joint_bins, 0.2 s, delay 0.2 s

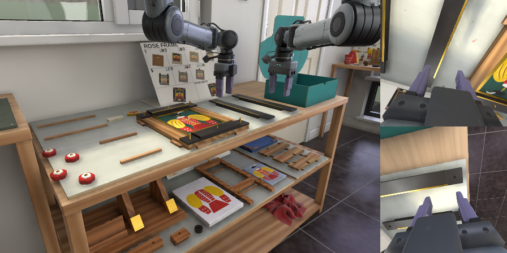R joints -16 0 0 105 -10 -89 65, 335 -228 90, 0 1 -100, -82 -58 0, 57. L joints 10 -3 -33 77 -45 -86 -56, 377 -14 80, 0 0 -100, -73 69 0, 60. Torso joints 626. Base. Camera -636 174 326, 93 -4 -36, -5 -100 -1

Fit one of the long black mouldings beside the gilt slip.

134 127 134 123 127 127 123 154 135 126 119 111 140 140 113 170 128 128 128 128
